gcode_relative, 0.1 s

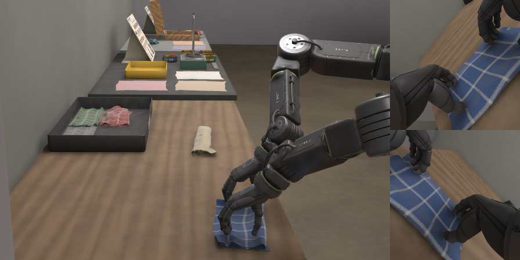R 523 -79 23, 2 0 -100, 100 1 2, 44, tips 12 11 104, 18 67 105, 3 68 105, -11 68 102, -23 69 92. L 544 70 23, 1 0 -100, -96 30 -1, 45, tips 12 -11 104, 18 -68 105, 3 -68 105, -11 -68 102, -23 -70 91. Base. Camera 705 1185 570, -5 -96 -27, -100 4 1

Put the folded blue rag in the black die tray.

T1 G91 G1 X-0.7 Y-2.7 Z-0.7 A0.0 B0.1 C-1.2 S44.1
T2 G91 G1 X0.1 Y1.9 Z-1.7 A0.1 B0.0 C1.3 S44.8
